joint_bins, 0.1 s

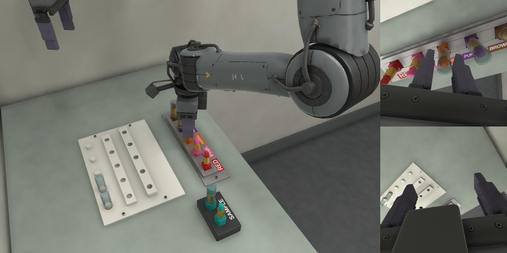R joints 28 -14 -26 69 2 -100 27, 534 22 265, 0 0 -100, 0 -100 0, 94. L joints -18 25 -39 103 -20 -71 -115, 192 129 65, 0 0 -100, 3 -100 0, 30. Torso joints 676. Base. Camera 108 760 668, 9 -72 -69, -99 -11 -1

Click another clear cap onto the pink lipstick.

128 128 128 128 128 128 128 255 123 127 134 137 122 121 129 82 128 128 128 128
